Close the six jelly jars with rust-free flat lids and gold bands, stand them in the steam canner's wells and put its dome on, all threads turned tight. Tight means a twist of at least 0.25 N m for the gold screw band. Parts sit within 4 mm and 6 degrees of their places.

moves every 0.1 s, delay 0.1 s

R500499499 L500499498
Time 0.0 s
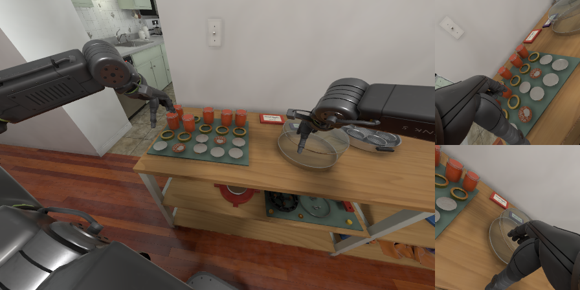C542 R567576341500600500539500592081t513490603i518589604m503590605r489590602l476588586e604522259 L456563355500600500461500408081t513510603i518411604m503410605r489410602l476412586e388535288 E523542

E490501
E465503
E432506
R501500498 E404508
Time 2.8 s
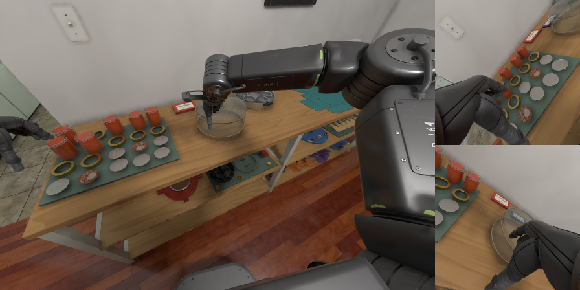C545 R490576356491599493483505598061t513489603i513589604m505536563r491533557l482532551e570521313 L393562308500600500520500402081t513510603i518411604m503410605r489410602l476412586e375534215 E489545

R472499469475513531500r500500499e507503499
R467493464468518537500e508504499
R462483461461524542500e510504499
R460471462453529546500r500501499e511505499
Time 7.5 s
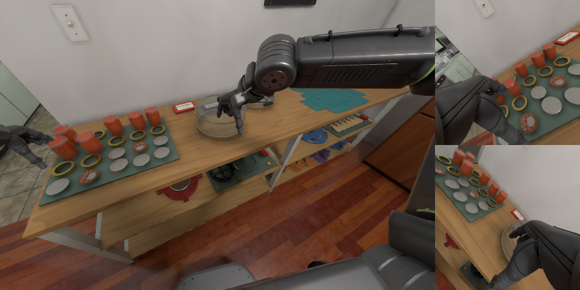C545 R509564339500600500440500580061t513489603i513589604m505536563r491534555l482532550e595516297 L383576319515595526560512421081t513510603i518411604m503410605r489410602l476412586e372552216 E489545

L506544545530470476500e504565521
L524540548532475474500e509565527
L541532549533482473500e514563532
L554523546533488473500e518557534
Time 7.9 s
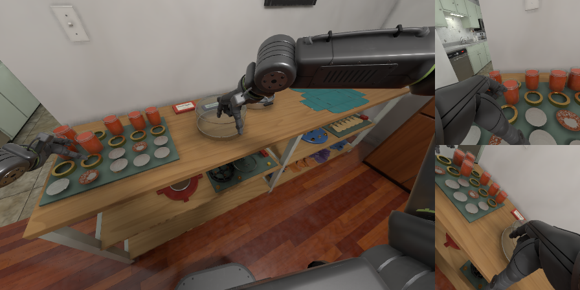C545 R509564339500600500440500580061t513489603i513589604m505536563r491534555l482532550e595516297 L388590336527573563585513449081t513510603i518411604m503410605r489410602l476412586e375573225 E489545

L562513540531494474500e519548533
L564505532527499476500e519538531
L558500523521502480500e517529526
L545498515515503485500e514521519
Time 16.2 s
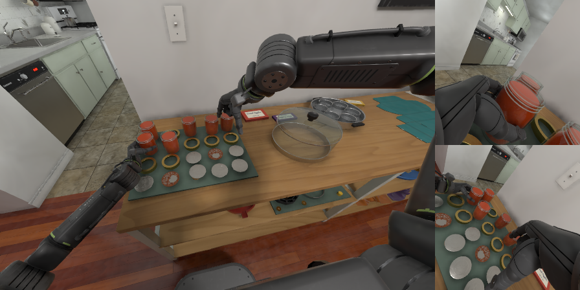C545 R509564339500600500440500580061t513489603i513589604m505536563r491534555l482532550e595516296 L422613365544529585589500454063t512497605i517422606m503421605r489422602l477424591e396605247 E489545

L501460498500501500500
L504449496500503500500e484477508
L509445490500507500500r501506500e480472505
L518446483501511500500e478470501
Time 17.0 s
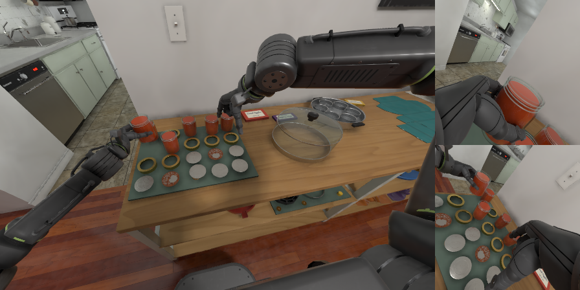C545 R509564339500600500440500580061t513489603i513589604m505536563r491534555l482532550e595516296 L433585355560529575578500437063t512497605i517422606m503421605r489422602l477424591e384589246 E489545

L553498454500528500500
L554506453500529500500e490487486
R497500498 L554511453500530500500e492488489
R492502497500499500500 L554515453500530500500e494490494
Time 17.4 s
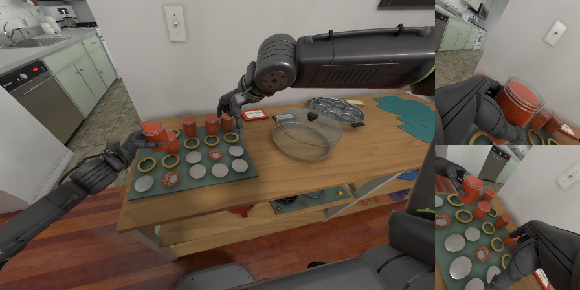C545 R509564339500600500440500580061t513489603i513589604m505536563r491534555l482532550e595516297 L452585340581530551554500416064t512497605i517422606m503421605r489422602l477424591e381585241 E489545

R481506495500496500500 L554519454500530500500e497494499
R468511492500493500500 L553522455500529500500e500497505
R454518489500490500500 L551526456500527499500e502500508
R443526487500488500500 L549530458500525499500
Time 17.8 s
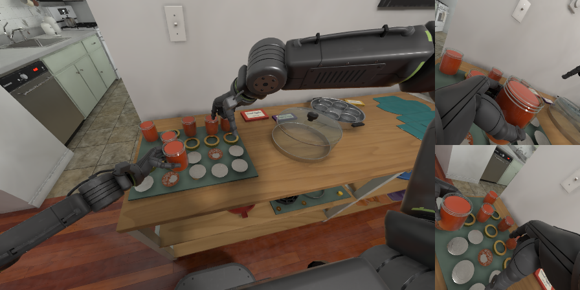C545 R501567337500600500436500577061t513489603i513589604m505536563r491534555l482532550e587514301 L471592324593530521522500403064t512497605i517422606m503421605r489422602l477424591e381585242 E489545

R436531485501485501500 L543534462500521500500
R433535484501483501500e441508528 L536537468500517500500
R432538484500482501500e439514526 L526539477500512500500
R433540484500481501500e438519523 L517537485500508500500
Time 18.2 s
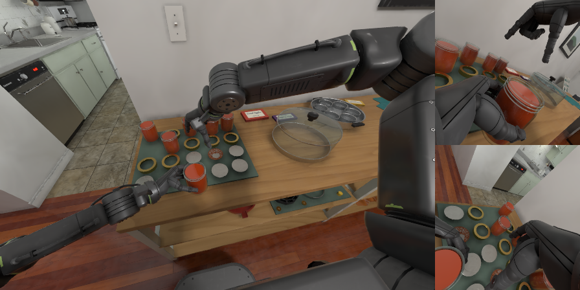C545 R479578332501600500423501564061t513489603i513589604m505536563r491534555l482532550e567516310 L486604311596529499499500400064t512497605i517422606m503421605r489422602l477424591e384589244 E489545

R434541484500481501500e438527521 L509531492
R435541484501480501500e439531517 L504524496
R435542485501481501500e438534512 L502516497
R436543485501482502500e439538507 L501509498
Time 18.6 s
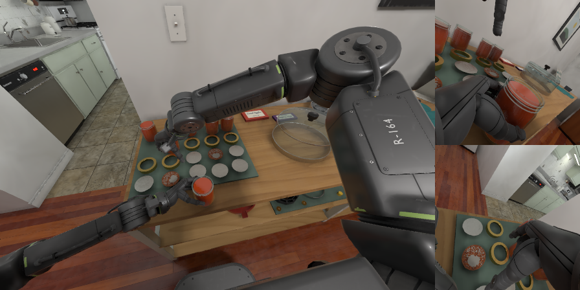C545 R454594327502600500409502542061t513489603i513589604m505536563r491534555l482532550e546525316 L489615308596529494494500400063t512497605i517422606m503421605r489422602l477424591e386593244 E489545

R441542486500485502500e443538502 L501505499
R449539487501487502500e453545501
R460533490501490502500e467548501
R473525493501493501500e479545501 Lt501464494i500519500
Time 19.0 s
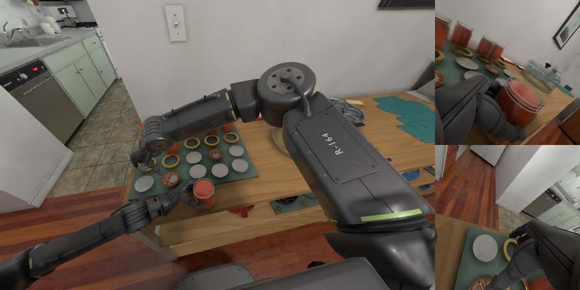C545 R437606323501600500404501528061t513489603i513589604m505536563r491534555l482532550e529540317 L489617308596529494494500400064t513497605i517422606m503421605r489422602l477424591e387594244 E489545

R484516497e488532500
hold
hold
hold
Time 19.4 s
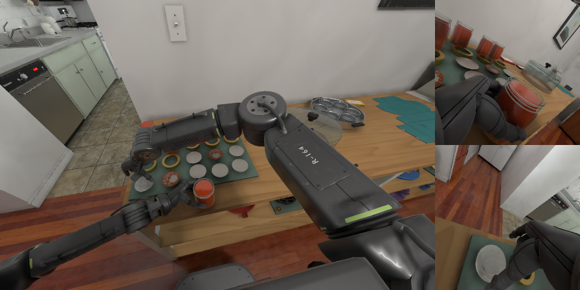C545 R431612322501600500403501524061t513489603i513589604m505536563r491534555l482532550e526548317 L489617308595529494494500400064t513497605i518422606m503421605r489422602l477424591e387594244 E489545

R501500500500500501500
hold
hold
R501504499t500502501i500498501
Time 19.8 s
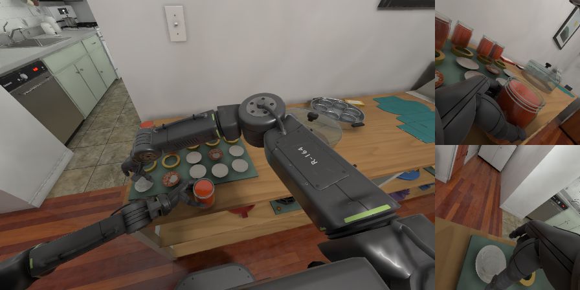C545 R431612322500600500403500524061t513489603i513589604m505536563r491534555l482532550e526548317 L489617308595529494494500400064t513497605i518422606m503421605r489422602l477424591e387594244 E489545

R502510500t500505501i500495501m500500499e500513501
R502519500t500516504i500484504m500500498r500500498l501501498e501524502
R503524501t500503501i500498501m500500499r500499500l501500500e502530501
R502522501t500498500i500504499e502529500
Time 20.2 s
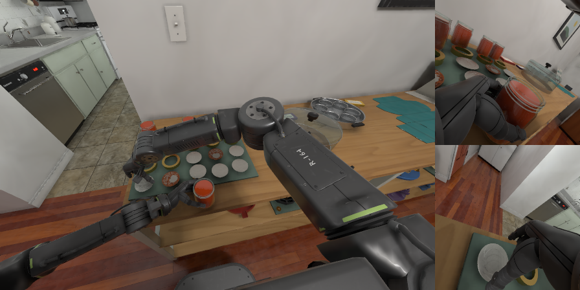C545 R431616322500600500403500524047t513498606i513578607m505536562r491534555l482533550e526554318 L489616308595529494494500400064t513497605i518422606m503421605r489422602l477424591e386594244 E489545

R502516500m500500501r500500501l500500501e502523499
hold
R502504500
hold
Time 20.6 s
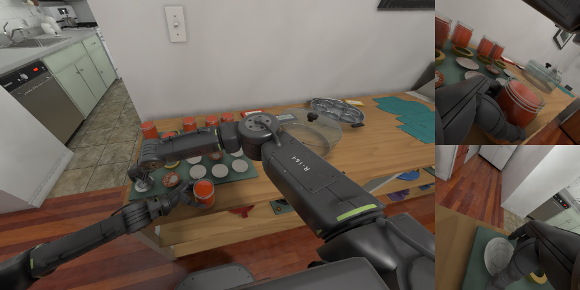C545 R431623322500600500403500524055t513493604i513585605m505536562r492534555l482533550e527561317 L489618308595529494494500400064t513497605i518422606m503421605r490422602l477424591e387594244 E489545

hold
hold
Rt500504500i500497500
Rt500506500i500495500
Rt500506500
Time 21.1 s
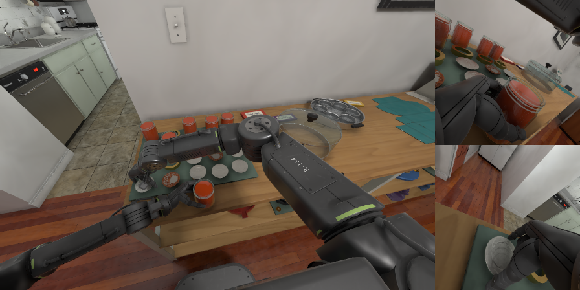C545 R431623322500600500403500524051t513496604i513582605m505536562r492534555l482533550e527561317 L489618308595529494494500400064t513497605i518422606m503421605r490422602l477424591e387594244 E489545

Rt500505500i500495500
Rt500506500i500495500
Rt500506500i500494500
Rt500502500i500499500
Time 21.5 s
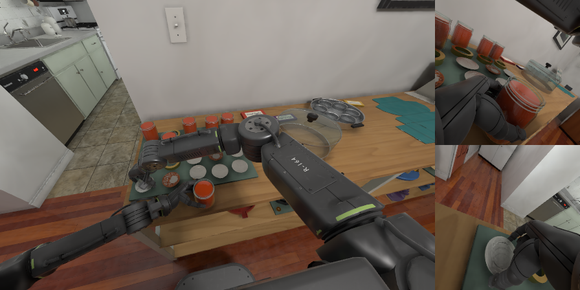C545 R431623322500600500403500524044t513501604i513578605m505536562r492534555l482533550e527561317 L489618308595529494494500400064t513497605i518422606m503421605r490422602l477424591e387594244 E489545

Rt500506501i500494501m500500499r500500499l500500499
R501499499t500507501i500493501m500500497r500500497l500500498
Ri500492501
Rt500507500m500500497l501500498
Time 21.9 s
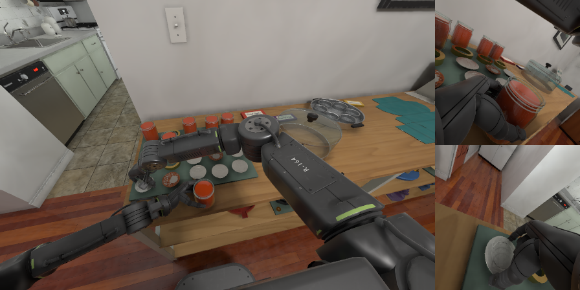C545 R431623322500600500403500524043t513501605i513577605m505536560r492534553l482533549e527561317 L489618308595529494494500400064t513497605i518422606m503421605r490422602l477424591e387594244 E489545

Rm500500497r500500498l501500498
Rr500500498 Lt500465494m500511500
Rm500500498l500500498
hold
R501497499
R502494499m500501499r500501499l500501499e501503500
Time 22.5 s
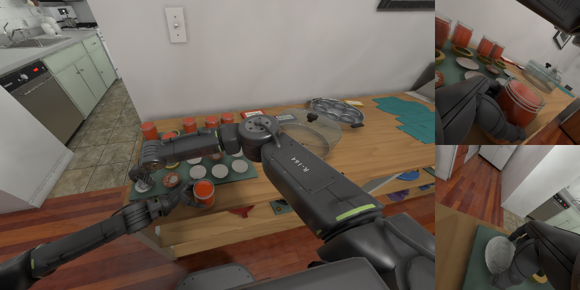C545 R431623322500600500403500524043t513501604i513577606m505536557r492534551l482533546e527561317 L489618308595529494494500400064t513497605i518422606m503421605r490422602l477424591e387594244 E489545

R505487498e506503502
R510480497e512499504
R517472495
R527465494
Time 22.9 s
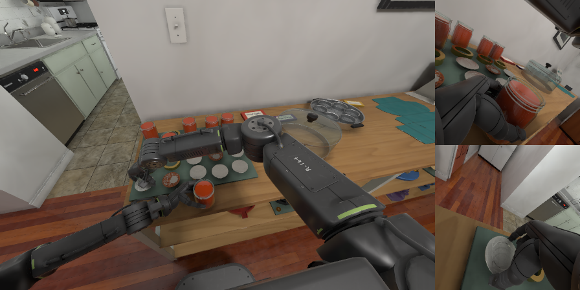C545 R434617321500600500403500524043t513501604i513577606m505537556r492534550l482534545e531560319 L489618308595529494494500400064t513497605i518422606m503421605r490422602l477424591e387594244 E489545

R538462491
R548463488
R557467485
R562472484e558479502
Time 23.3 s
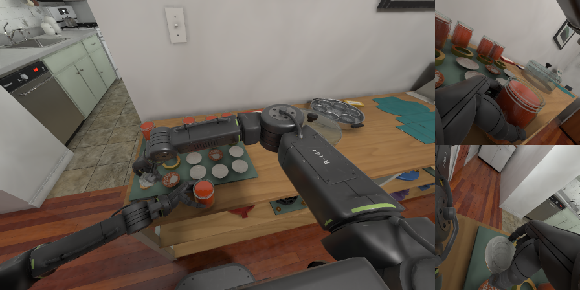C545 R449605318499600501403499524043t513501604i513577606m505537556r492534550l482534545e546553322 L489618308595529494494500400064t513497605i518422606m503421605r490422602l477424591e387594244 E489545

R566478483
R568483483
R567490483
R562496484
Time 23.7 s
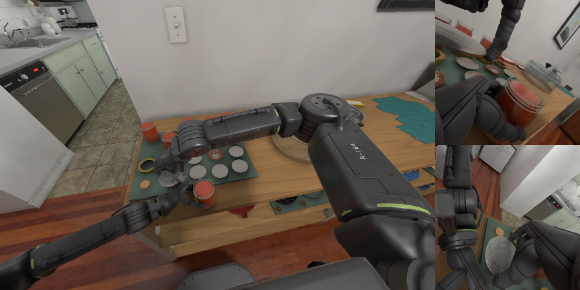C545 R471598313499600501403499524043t513501604i513577606m505537556r492534550l482534545e568549320 L489618308595529494494500400064t513497605i518422606m503421605r490422602l477424591e387594244 E489545

R553501486
R543505488
R531507491
R520507494
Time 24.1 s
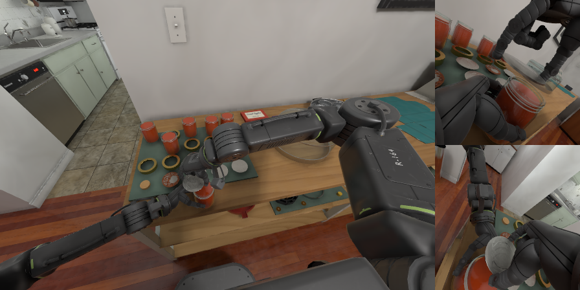C545 R486599309499600501403499524043t513501604i513577606m505537556r492534550l482534545e584550315 L489618308595529494494500400064t513497605i518422606m503421605r490422602l477424591e386594244 E489545

R511506497
hold
hold
hold
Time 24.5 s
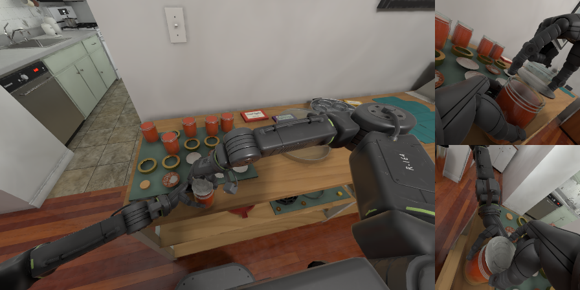C545 R489601309500600500403500524043t513501604i513577606m505537556r492534550l482534545e586551314 L489618308595529494494500400064t513497605i518422606m503421605r490422602l477424591e386594244 E489545

hold
R500501499
R500503499
R500506500e498500501
R500508500 Le500499502
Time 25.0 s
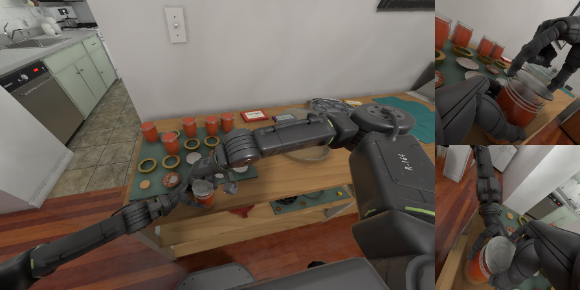C545 R489602309500600500403500524043t513501604i513577606m505537556r492534550l482534545e586551314 L489618308595529494494500400064t513497605i518422606m503421605r489422602l477424591e387594244 E489545

R500508500
R501507499
hold
hold
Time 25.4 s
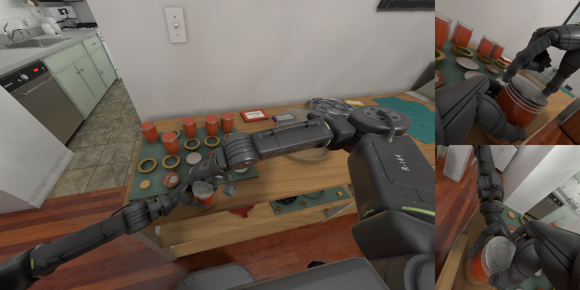C545 R489604309500600500403500524043t513501604i513577606m505537556r492534550l482534545e586552314 L489618308595529494494500400064t513497605i518422606m503421605r489422602l477424591e386594244 E489545

hold
Rt500506500i500495500
Rt500502500i500498500
Rt500499500i500501500
Rt500499500i500501500
Rt500498500i500502500
Rt500498500i500502500
Rt500494500i500506500m500500501r500500501l500500501
Rt500490499i500509499m500499504r500499502l500499502
Rr500499504l500499503
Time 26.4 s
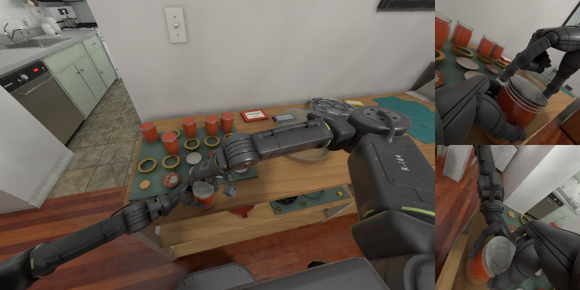C545 R489604309500600500403500524054t513494604i513585605m505537557r492534551l482534546e586553314 L489618308595529494494500400064t513497605i518422606m503421605r489422602l477424591e386594244 E489545

Rm500500504l501499503
Rm500500503r500501503
Rr500500502
Rl500500501
Rm500500501l500500501
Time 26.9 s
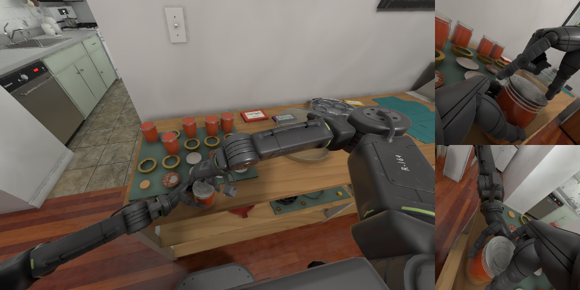C545 R489604309500600500403500524060t513489603i513587604m505536562r492533555l482533550e586553314 L489618308595529494494500400064t513497605i518422606m503421605r489422602l477424591e386594244 E489545

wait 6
R500499499
R499495500
R497490501
R488483506500501500500
R478478512500502500500e478484509
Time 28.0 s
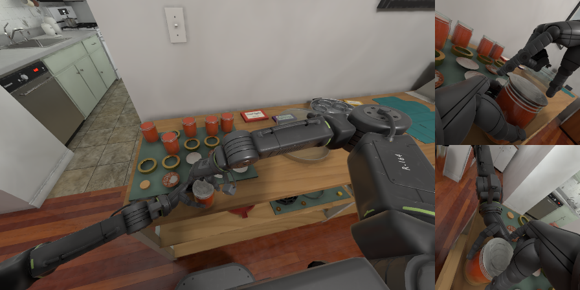C545 R488602310500600500403500524060t513489603i513587604m505536562r492533555l482533550e585551315 L489618308595529494494500400064t513497605i518422606m503421605r489422602l477424591e386594244 E489545

R462478520500503500500
R449483527500504500500
R439494533500505500500
R433504537501505501500
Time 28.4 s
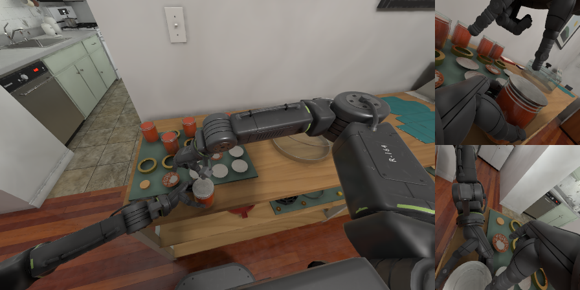C545 R472596318501600499404501528060t513489603i513587604m505536562r492533555l482533550e569547320 L489618308595529494494500400064t513497605i518422606m503421605r489422602l477424591e386594244 E489545

R431513538501506501500e431510509
R431519538501506501500e431512503
R432524537501506501500 Le500499501
R434527536502506501500
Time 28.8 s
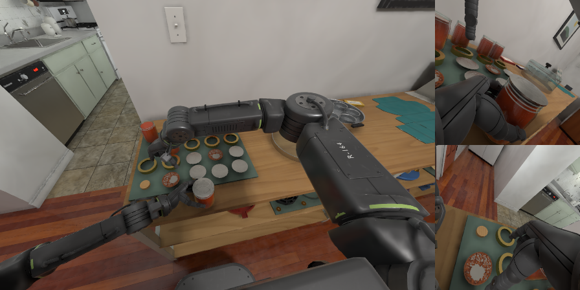C545 R448601331501600498406502534060t513489603i513587604m505536562r492533555l482533550e545549322 L489617308595529494494500400064t513497605i518422606m503421605r490422602l477424591e386594244 E489545

R441528533502505501500
R450529528502504501500e442535482
R464524520502503502500e455532484
R477519513
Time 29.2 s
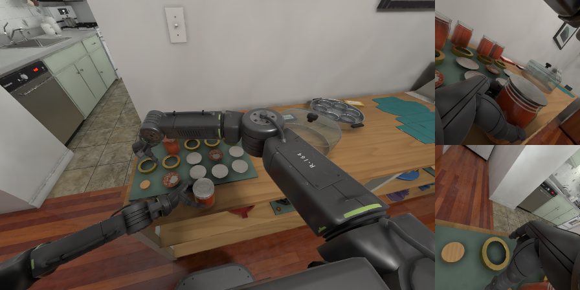C545 R430611341501600499408501539060t513489603i513587604m505536562r492533555l482533550e524560316 L489618308595529494494500400064t513497605i518422606m503421605r490422602l477424591e387594244 E489545

R489511507502502501500
hold
hold
hold
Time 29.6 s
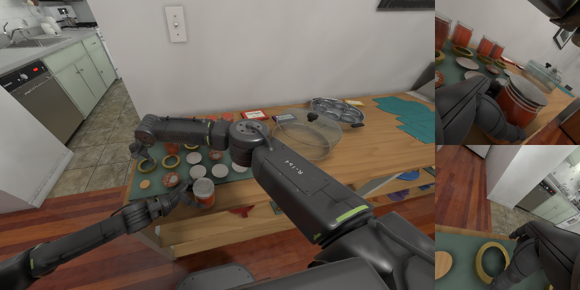C545 R426613343500600500408500540060t513489603i513587604m505536562r492533555l482533550e520562314 L489617308595529494494500400064t513497605i518422606m503421605r490422602l477424591e387594244 E489545

hold
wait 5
Rm500500501
Ri502502499m499501511
Ri505502500m499514531
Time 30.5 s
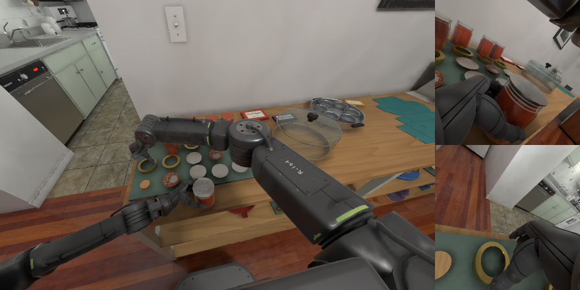C545 R426613343500600500408500540060t513489603i513587604m505536565r492533555l482533550e520562314 L489617308595529494494500400064t513497605i518422606m503421605r490422602l477424591e387594244 E489545

Ri506502500m499534540
Ri505502500m501545531
Rm501538514
Rm501525502
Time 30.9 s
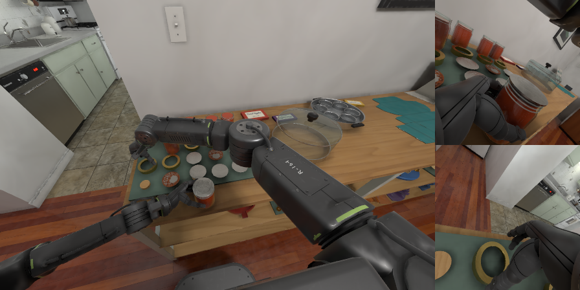C545 R426613343500600500408500540081t513489603i519589604m505577606r492533555l482533550e520562314 L489617308595529494494500400064t513497605i518422606m503421605r490422602l477424591e387594244 E489545

hold
hold
Rm500502500
Rm500501500
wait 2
R501504499t500502501i500498501m500498500
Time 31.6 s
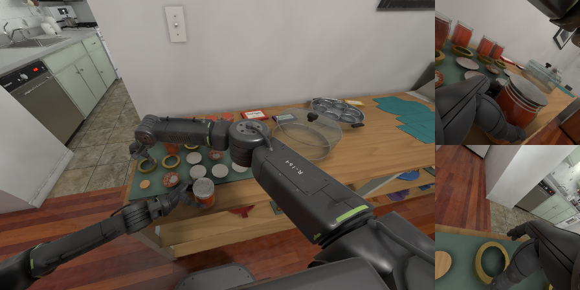C545 R426613343500600500408500540081t513489603i520589604m505589605r492533555l482533550e520562314 L489617308595529494494500400064t513497605i518422606m503421605r490422602l477424591e387594244 E489545

R502511499
R502519499
R502525499
R502522499
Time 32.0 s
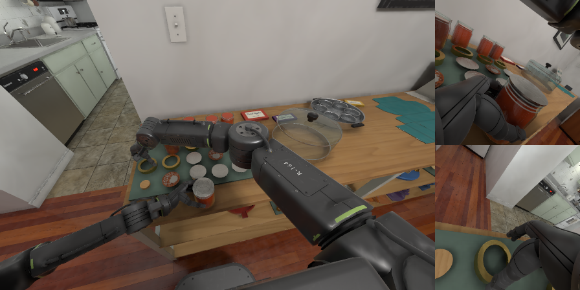C545 R427619343500600500408500540081t512491604i519587605m505588605r492533555l482533550e519565314 L489617308595529494494500400064t513497605i518422606m503421605r490422602l477424591e387594244 E489545

R501516499
R501508499
hold
hold
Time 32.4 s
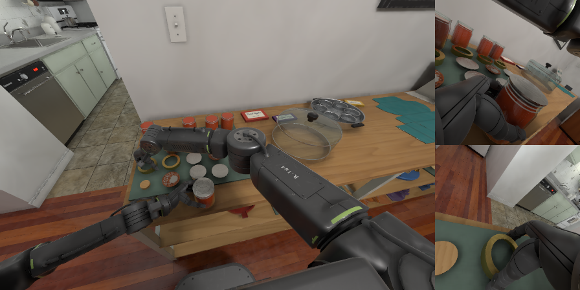C545 R427623344500600500408500540081t512491604i519586605m505588605r492533555l482533550e519568313 L489617308595529494494500400064t513497605i518422606m503421605r490422602l477424591e387594244 E489545

hold
Rt500503501i500498500m500497500
Rt500505501i500496500m500495500
Ri501497500m500495500
Rt500502500i501503499m500495500
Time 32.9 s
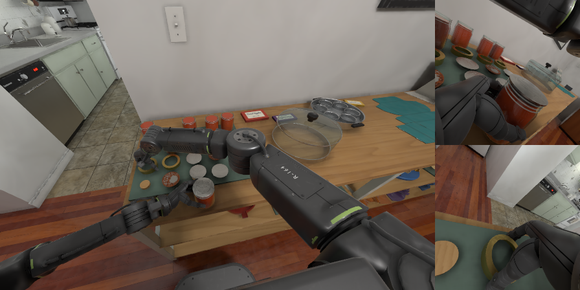C545 R427623343500600500408500540077t513494604i519582606m505584605r492533555l482533550e519568313 L489617308595529494494500400064t513497605i518422606m503421605r490422602l477424591e387594244 E489545

Rt500499500i501505499m500495500 Lt501465494r500507501
Rm500495500
Ri500504499m500495500
Rt500515502i499496501m500495500r500500499l500500499
